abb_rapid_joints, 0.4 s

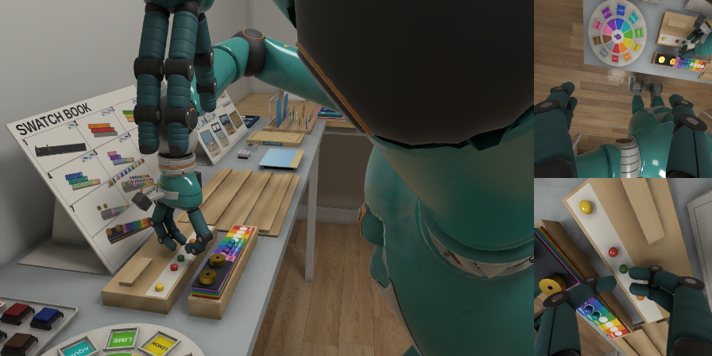R joints 138 44 -97 100 109 -74 112, 475 -3 47, 0 0 -100, 85 -53 0, 15, tips 0 -17 130, 12 15 131, -12 15 131. L joints 170 86 -92 103 -47 115 -30, 375 250 346, 0 0 -100, 0 -100 0, 126, tips 0 75 145, 12 -74 147, -12 -74 147. Torso joints 339. Base. Camera 266 624 431, 9 -93 -36, -99 -10 0
T_ROB_R: MoveAbsJ [138.0,44.2,-97.5,99.9,109.3,-73.7,111.7], vmax, fine, tool0;
T_ROB_R: g_MoveTo 15.0;
T_ROB_R: Set_thumb [0.0,-16.8,129.6];
T_ROB_R: Set_index [11.5,15.2,131.0];
T_ROB_R: Set_middle [-11.5,15.3,130.5];
T_ROB_L: MoveAbsJ [169.8,85.5,-91.7,103.0,-47.1,115.3,-30.2], vmax, fine, tool0;
T_ROB_L: g_MoveTo 126.1;
T_ROB_L: Set_thumb [0.0,75.1,145.4];
T_ROB_L: Set_index [11.5,-74.1,146.5];
T_ROB_L: Set_middle [-11.5,-74.1,146.5];
Set_torso [338.6];
Set_base [0.0,0.0,0.0];

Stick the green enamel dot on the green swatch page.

T_ROB_R: MoveAbsJ [136.7,43.7,-98.0,100.1,107.9,-72.5,112.2], vmax, fine, tool0;
T_ROB_R: g_MoveTo 15.1;
T_ROB_R: Set_thumb [0.0,-16.1,129.5];
T_ROB_R: Set_index [11.5,14.5,130.6];
T_ROB_R: Set_middle [-11.5,14.9,130.4];
Set_base [-0.1,-0.2,0.0];
